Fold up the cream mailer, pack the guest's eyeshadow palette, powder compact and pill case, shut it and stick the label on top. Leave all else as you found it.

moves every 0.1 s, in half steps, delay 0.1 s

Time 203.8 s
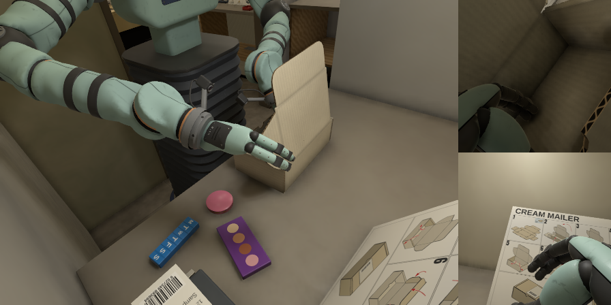C539 R510569329574566509544462419040t513513604i518566605m503566605e401529367 L526608382500600500440501580064t513499604i518422605m503422604e530554473

hold
hold
R501498518e496496499 Lt500500501i499500500m500500502
R498500538500502500500e486500504
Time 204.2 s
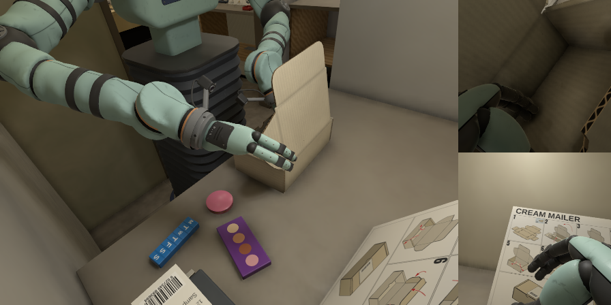C539 R510569329574566509544462419040t513513604i518566605m503566605e401528366 L526608382501600499440501580064t513499604i518422605m504423605e530554473

R486504541e477504508
R475508538
R475512538
R480512541
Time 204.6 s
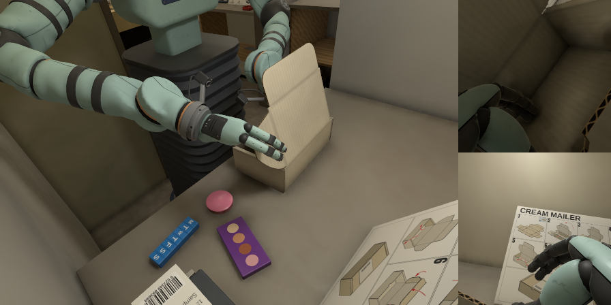C539 R506571338574566508544461419039t512514604i518566605m503566605e395530369 L526608382501600500440501580064t513499605i517422605m503423605e530554473

R489512544 Lt500502500i500501500
R498510546500498500500t501498501 Lt500497500i500504500m500501500
R508506544500486500500 Lt500493500i500506501m500503500
R517504539502470499500t501495501 Lt501491501i500506501
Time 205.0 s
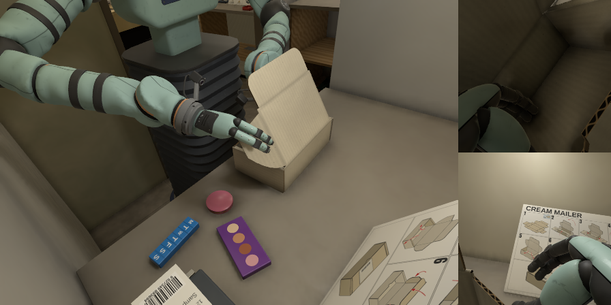C539 R504573347574566510545461420036t512517604i518566605m503566605e392532371 L525608382501600500440501580064t511501605i517424605m503424605e530554473

R526502534502458499500 Lt503491501i500503501
R531500529504452501500t503490500 Lt503493500i500501500m500499500
R533500524515452502500t505489500 Lt504495500i500499500
R537502521526456505500t507487501 Lt504496500i500498500m500497500
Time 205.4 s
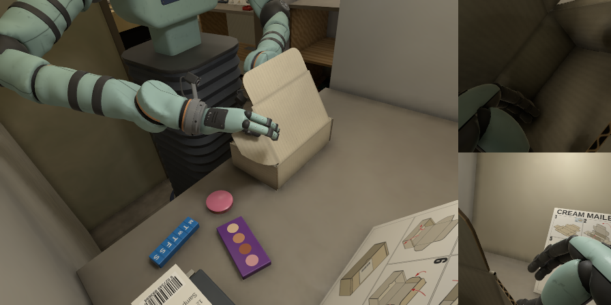C539 R509573353567566535569464437032t509521604i518566605m503566605e399530368 L525608383501600499440501580061t509500604i517427605m503426605e530554474

R543502515535462507500t507484501e573492480
R546498508539472508500t506485501e577500486 L503516505502498501500i500497500
R530496502527486507500e550498493 L503516503t503497501i500497500
Rt502494500 Li500497500
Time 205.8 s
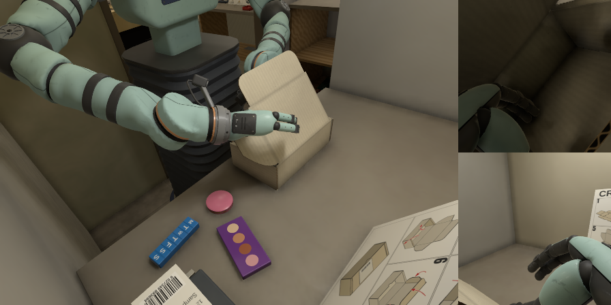C539 R517573357551555566585482450044t515509605i518566605m503566605e413529365 L525608383500600499440501580062t510500604i518427605m503425604e530554474

Rt500497500
Rt499499500 Lm500498501
Rt497499500i500498500m500497500 Lt503498500i500496500
R504498501501502502500t497504500i500495500m500495500
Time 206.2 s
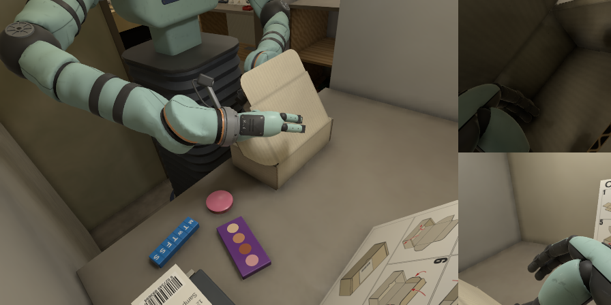C539 R517573357550555567585483450045t516508605i518566605m503566605e413529365 L525608383501600499440501580062t510500604i518427605m503425605e530554473

R507498502501502504500t497504499
R509498504502504506500t498504499i500496500m500495500
R510498506502504506500t498505500i500496500m500495500 Lt503498501
R510498506502504506500t499505500i500496500m500495500
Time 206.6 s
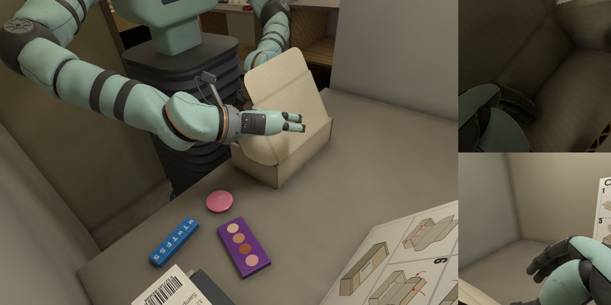C539 R518573358550556566584487448034t513513604i518561605m503560605e414527364 L525608383501600499440501580062t510500604i518427605m503424605e530554473

R509498504502504506500i500496500m500495500
R509498504502504506500t500504500i500496500m500495500
R507498504502504506500t500504500i500496500m500495500
R505500503t500504500i500496500m500495500
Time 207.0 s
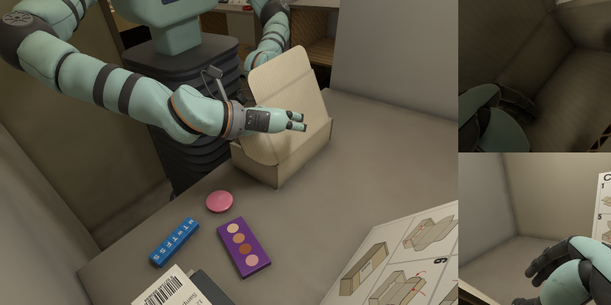C539 R520573359549557566583491445023t513519604i518556605m503554605e415524363 L525608383501600499440501580062t510500604i518427605m503425605e530554473

Rt500504500i500496500m500495500
R502498501t500504500i500496500m500496500
Rt500504500i500496500
Rt500504500i500496500
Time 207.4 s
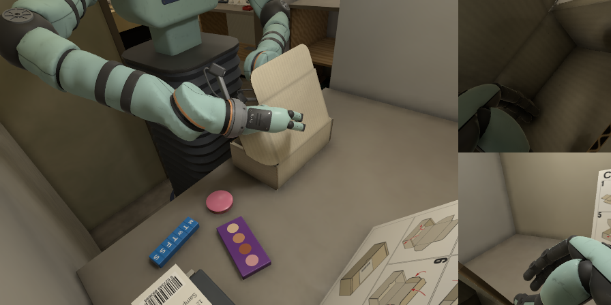C539 R520573359549557566583492445013t513524604i518551605m503548605e416524363 L525608383501600499440501580062t510500604i518427605m503425605e530554473

Rt500504500
Rt500504500
Rt500502500i500501500
Rt500504499i500497499m500498499
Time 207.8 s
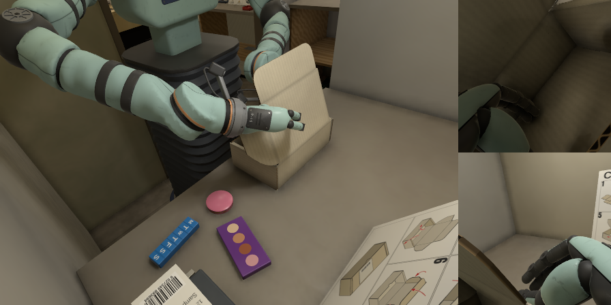C539 R520573359549557566583492445006t513529604i518548605m503548605e416524363 L525608383501600499440501580062t510500604i518427605m503425605e530554473

Rt501510496i500492497m500496498
Rt501515494i499489496m500494497
Rt501512495m500496498
Rt501505499i499496499m500499500
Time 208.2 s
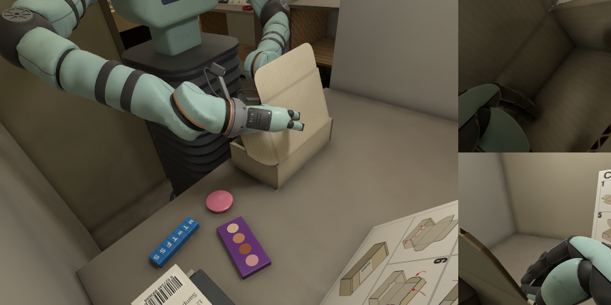C539 R520573359549557566583492445000t513536602i517543603m503543603e416524363 L525608383501600499440501580062t510500604i518427605m503425605e530554473

Rt500496502i500501501m500503502
Rt500495502i501502501
Rt500494502i501504501m500504501
Rt500495502m500503501
hold
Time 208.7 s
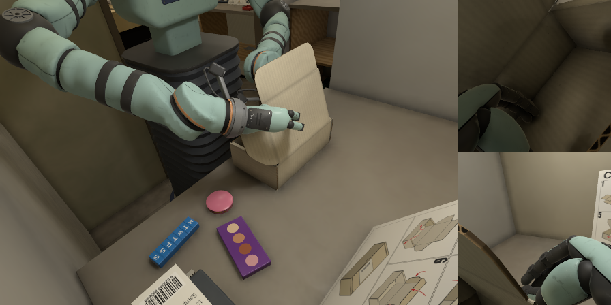C539 R520573359549557566583492445003t512531604i518547605m503547605e416524363 L525608383501600499440501580062t510500604i518427605m503425605e530554473

Rt500494501i500504500m500504500
R498498499499500498500t501488500i500509500m500509500 Lt503499500i500495500m500497500
R495500497498498494500t501481500i500514500m500514500 Lt503501500i500494500m500496500
R495500495498496494500t501475498i500517500m500514500 Lt503502500i500493500m500495500
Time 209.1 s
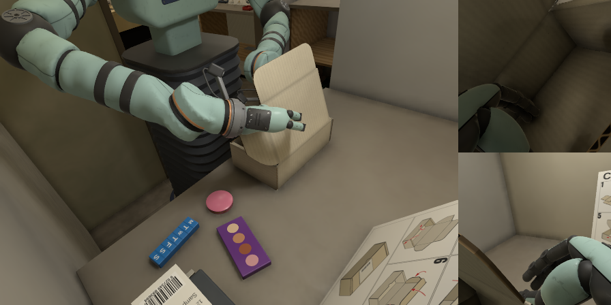C539 R520573359550556566583490445021t513522605i518555605m503555605e415525363 L525608383501600499440501580062t510500604i518427605m503424605e530554473

R495500495498494494500t500475497i500515500m500514500 Li500492500m500495501
R495498497498494494500t500479497i500510500m500511500 Lt504502501i500491500m500496501
R493500498496496493500t501485497 Lt505502501i500489500
R489498497490500492500t501491498 Li500487499
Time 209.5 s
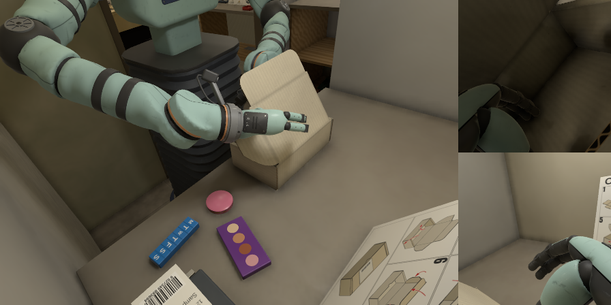C539 R518573357550555566585484449057t515501603i518570605m503570605e414528364 L525608383501600499440501580067t510501605i518422606m504420605e530554473

R480498495484506494500t499495499 Lt505502500i500493499m500497501
R469494494473514493500 Lt506502500i500501500
R464494491467522492500t496500500 L500510506t503499501m500499501
R467494486474534495500t496501500 L500482506t503494501i500506501m500501501
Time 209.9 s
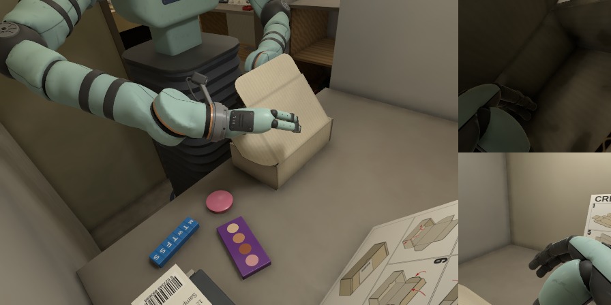C539 R513573355559564549578470445058t515500602i518570605m503571605e403528366 L525608383501600500440501580071t512502605i518417605m504420605e530554473

R471496483482542496500t496502500 L501446504501500502500t501490501i500506501m499503501
R462494481487536497500t497504500 L501420504t500486501i500508502m500505500
R447494481488524501500t499506500 L496416507t500489500i500507501
R431502483485508521500t501506501 L482424519t499508499i500497499m500496500e510494499
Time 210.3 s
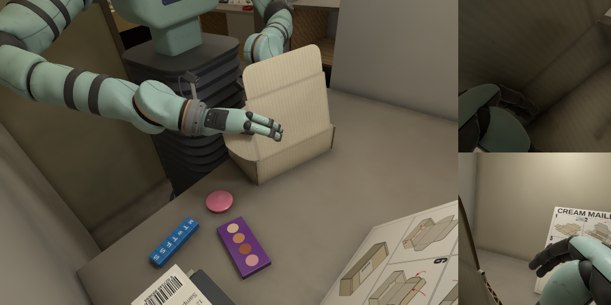C539 R504572349569567525562463431054t511504603i518570605m503571605e392528370 L525594383500600500440500580052t513490606i518425607m504425605e533553474

R418512487482492540500t501504502 L467438532m500493499e506504507
R413516486480486549500 L460454544m500495500
R415516485481488551500 L456464553
R417514485482488548500 L475470563498504499500
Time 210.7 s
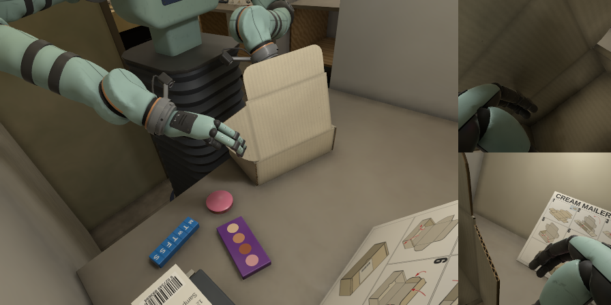C539 R485577346542589517577476440050t512508604i518570605m503571605e391502367 L517584392500600499440501580069t512501605i518420606m504419605e533557478

R417514485482488548500 L502472568495506495500
R435510489488492539500 L525472570492506494500
R467502494493496520500 L545472575490508492500e550512569
L554474579489508490500e561504579
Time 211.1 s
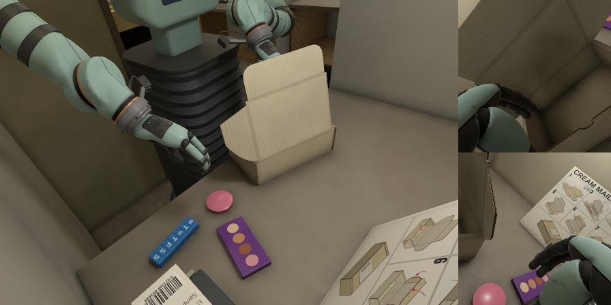C539 R471580343517598510584491447050t512508605i518570605m503571605e395487367 L522578406504600492445509583069t512502605i518420606m504419605e540562491

L558474578489508490500
L561474573492512494500
L566472567495518497500
L573474563498522499500
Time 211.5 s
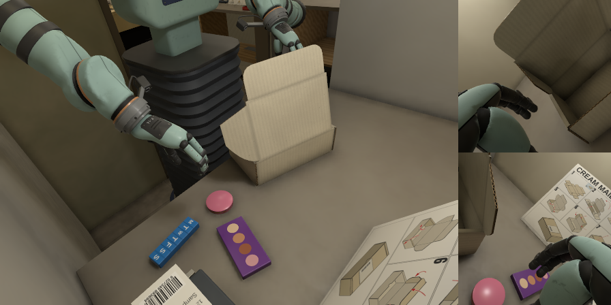C539 R471580343516598510584491447050t512508605i518570605m503571605e396487367 L535572422508598485454517587069t512502605i518420606m504419605e553560511

L578474558500524500500
L559478544500518500500
L529488521500508500500
hold
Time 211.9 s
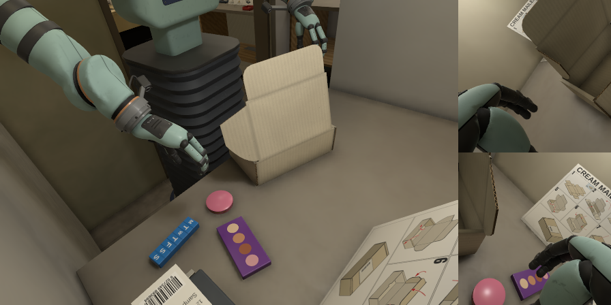C539 R472580343516598510584492447050t512508605i518570605m503571605e396487367 L547568430506598483465518592069t512502605i518419606m504419605e561552526

hold
L499496502
R499496502
R505496528496488499500t500504500i500495500m500495500 L488504501498496499500t501497500i500505500m500505500
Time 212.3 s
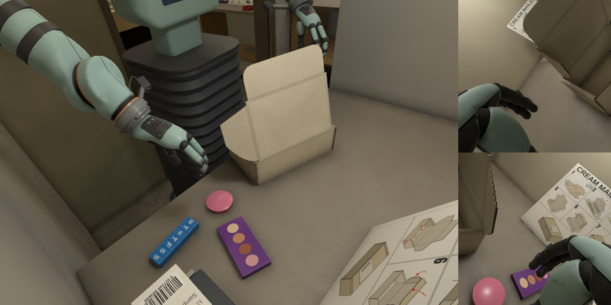C539 R471580343516598510584492447050t512508605i518570605m503571605e396486367 L547568430506598484465518592069t512502605i518419606m504419605e562551526

R517500570491468498500 L463514500490490494500t501491500i500510500m500511500
R523502600487454499500t500504500i500495500m500495500 L444520499484486494500t500491500i500511500m500512500
R524502605485450500500t500504500i500496500m500496500 L439520496483484492500t500491500i500510500m500511500
R525502607487448497500m500499500 L453514496488488493500t500492500i500504500m500505500
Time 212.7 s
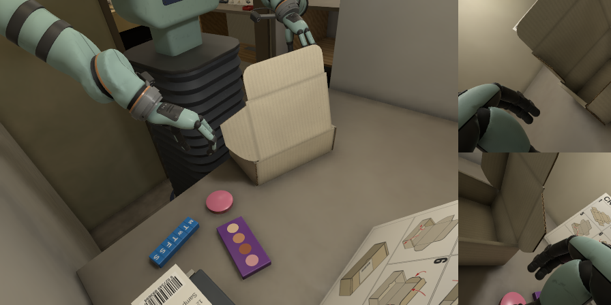C539 R476581361514599506596488476040t512512605i518565605m503565605e396488367 L537573429513596475458528586049t513493605i518431606m504431606e552562523

R527502607487448497500t501513498i500492499m500496499 L479506499493494498500t500502500i500500499m500501500
R535510586489446499500t502521495i499486497m500493498 Lt500495499i500505499m500503499
R553522550492442500500t502520495m500492498 Lt500500499i500502500m500501500
R557534518496446499500t499493501i500506501m500502501 Lt500498500
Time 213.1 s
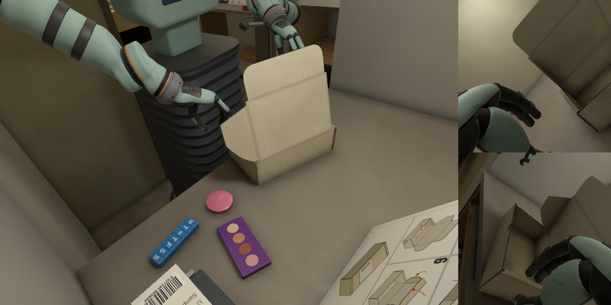C539 R484584378513599503597486519014t514530601i517553603m503559604e406492363 L535574429514595473456531584041t513489605i518435605m504434605e550565523

R548544495499458498500 Lt500496500i500503500m500502500
R532548487500472500500 Lt501486498i500509499m500505499
R514548490500488500500 Lt500497500i500502500m500501500
R503536497 Lt500502500i500497500m500498500
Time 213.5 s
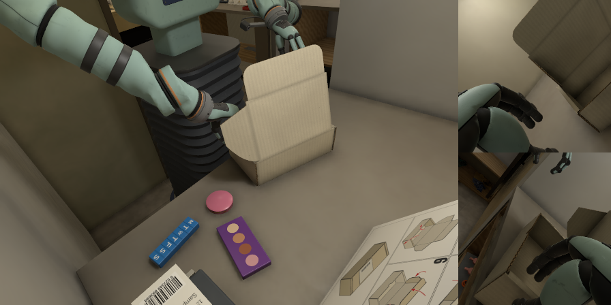C539 R492595376512599506591486540035t512516604i518563605m503564605e415504361 L535574428514595473456531584029t513481604i518440605m504437605e550565523

R498514501
R499500502
hold
hold
